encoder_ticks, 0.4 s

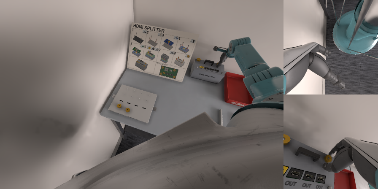R joints 23 55 2 47 29 -54 35, 398 -750 950, 0 0 -100, 46 -89 0, 19, tips 15 23 124, 15 71 125, 7 43 74. L joints -34 12 -9 79 10 -49 6, -22 257 644, -71 0 -70, -70 3 71, 96, tips 15 12 123, 21 -106 124, 4 -106 125. Torso joints 437. Base. Head -26 57. Camera 94 -30 1480, 49 -23 -84, -43 -90 0
2313,2673,2076,2586,2372,1437,2445,19,15,23,124,15,71,125,7,43,74,1661,2187,1943,2949,2158,1487,2122,96,15,12,123,21,-106,124,4,-106,125,437,0,0,2048,1758,2701

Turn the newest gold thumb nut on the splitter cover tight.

2365,2699,2098,2434,2716,1515,1821,20,15,23,124,15,70,125,7,43,74,1662,2187,1943,2949,2158,1487,2122,96,15,12,123,21,-106,124,4,-106,125,437,0,0,2048,1759,2701
